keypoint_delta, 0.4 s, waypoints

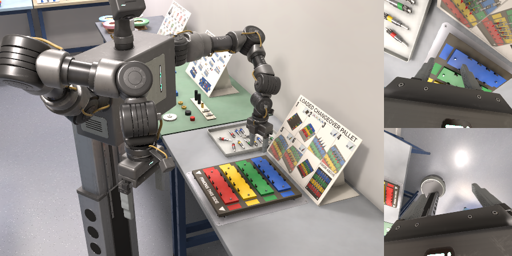R -117 645 820, 0 100 0, -52 0 -85, 110. L 270 1004 1626, 0 100 0, 61 0 -80, 64. Base. Camera 1107, -1 49 87, 100 1 0

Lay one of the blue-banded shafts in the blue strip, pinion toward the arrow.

R500500499 L519507597438500530561500471 B500500500
